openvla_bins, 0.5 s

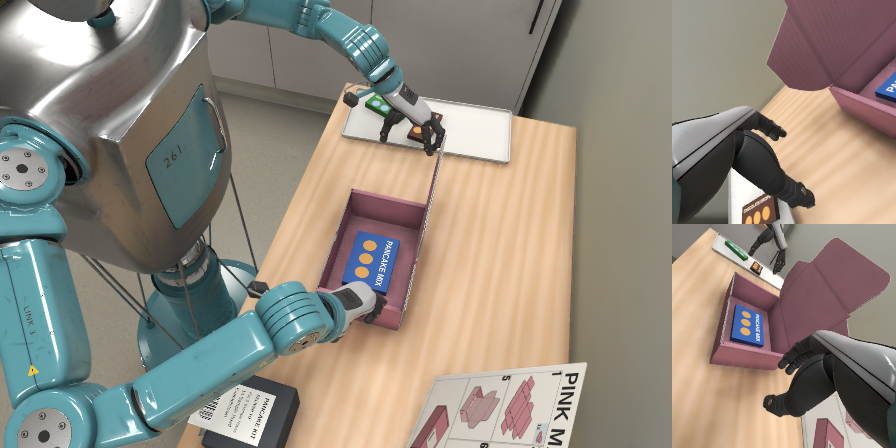R 22 160 783, 2 58 82, 78 -52 35, 45, tips 15 17 124, 21 76 125, 4 77 125. L 153 -172 1037, 3 58 82, -94 -27 22, 90, tips 15 7 124, 21 -96 127, 4 -100 125. Base. Camera 848, 0 -58 -81

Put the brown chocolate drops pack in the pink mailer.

128 128 128 128 128 128 120 128 128 128 128 128 128 128 128 128 164 69 186 127 136 140 238 128 128 128 128 128 128 128 128 128 128 128 128
